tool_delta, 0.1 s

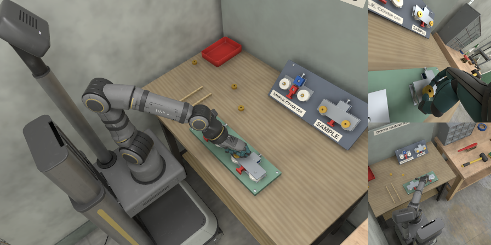R 36 850 519, 0 100 0, 92 0 -39, 11, tips 15 23 91, 14 56 92, 6 38 53. Base. Camera 891, -13 77 62, 99 17 0

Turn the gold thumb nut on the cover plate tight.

R500500502501499565489t500515492i504483491m500500499 B500500500
